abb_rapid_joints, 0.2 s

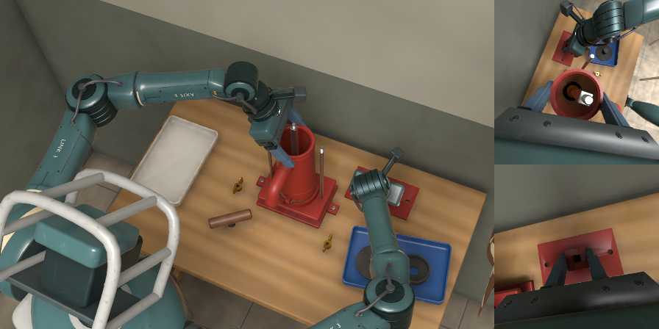R joints 78 27 -99 65 -113 48 40, 662 -168 25, 48 8 -87, 17 -99 1, 36. L joints 93 22 -85 80 -81 70 -15, 549 -8 236, 14 -45 -88, -95 -30 0, 82. Torso joints 249. Base. Camera -92 -484 1532, 36 35 -86, 58 -81 -9
T_ROB_R: MoveAbsJ [77.9,26.7,-99.4,64.8,-113.5,47.9,40.1], vmax, fine, tool0;
T_ROB_R: g_MoveTo 35.9;
T_ROB_L: MoveAbsJ [93.4,22.1,-84.8,79.9,-80.9,69.7,-15.1], vmax, fine, tool0;
T_ROB_L: g_MoveTo 82.4;
Set_torso [249.1];
Set_base [0.0,0.0,0.0];

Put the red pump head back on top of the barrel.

T_ROB_R: MoveAbsJ [77.9,26.7,-99.5,64.9,-113.5,47.9,40.1], vmax, fine, tool0;
T_ROB_R: g_MoveTo 0.0;
T_ROB_L: MoveAbsJ [92.6,22.4,-85.0,80.1,-80.9,69.3,-15.3], vmax, fine, tool0;
T_ROB_L: g_MoveTo 72.5;
Set_base [-0.1,0.0,0.0];
